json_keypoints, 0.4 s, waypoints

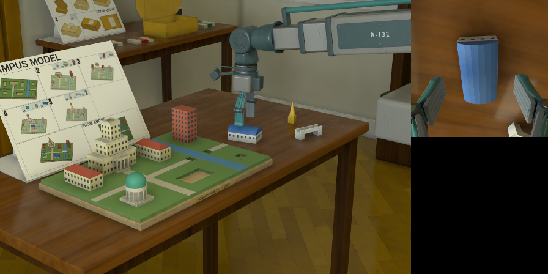R 625 34 60, 0 0 -100, 27 -96 0, 78. Base. Camera -451 1509 646, 60 -73 -33, -77 -64 0
{"arm": {"points": [624.6, 33.9, 180.2, 611.5, 80.9, 60.1, 638.1, -13.2, 60.2]}, "base": [0.0, 0.0, 0.000]}

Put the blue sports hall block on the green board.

{"arm": {"points": [624.5, 33.8, 146.7, 611.3, 80.8, 26.7, 638.0, -13.3, 26.8]}}
